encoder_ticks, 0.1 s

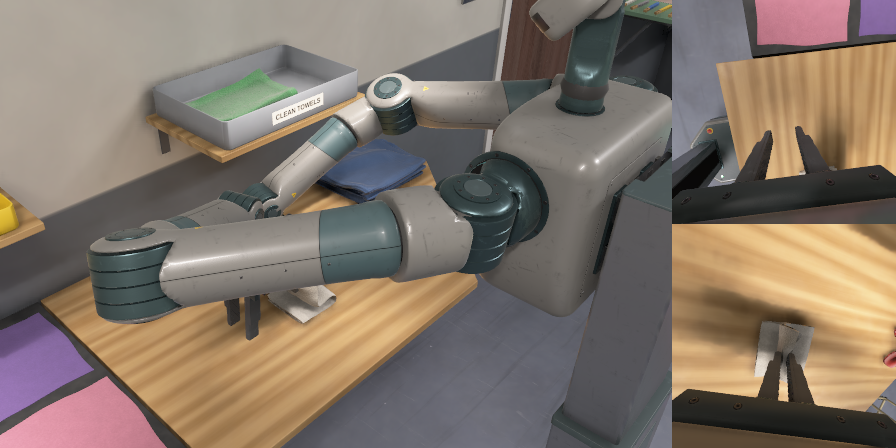R joints 84 -15 -118 64 -87 81 -100, 567 109 65, -1 -31 -95, 0 -95 31, 12. L joints 96 63 -118 127 74 -69 -23, 472 337 152, 7 0 -100, 100 0 7, 42. Torso joints 807. Base. Camera -296 901 1015, 57 -61 -56, -73 -68 0
2999,1882,703,2776,1057,2971,908,12,3141,2765,709,3497,2890,1259,1790,42,807,0,0,2048

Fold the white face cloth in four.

2946,1843,703,2692,1018,2999,887,10,3138,2764,708,3496,2888,1261,1791,42,808,0,0,2048
